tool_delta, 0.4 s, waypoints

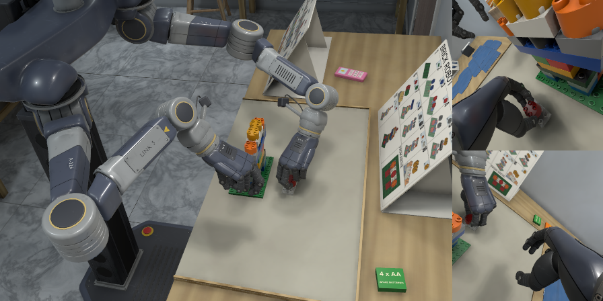R -43 796 765, 0 100 0, 97 0 -24, 43, tips 15 18 124, 24 75 125, 6 76 125, -10 40 66, -21 39 59. L 90 936 915, 0 100 0, 65 0 76, 23, tips 16 -27 124, 24 -66 125, 6 -63 125, -10 -43 56, -22 -42 51. Base. Camera 976, -6 67 74, 100 9 0

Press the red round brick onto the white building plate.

R501500500500500501501t500500500i500500500m499500500r500500500l500500500 L500500512500500500485t503469487i497517494m500514494r500500500l501501501 B500500500
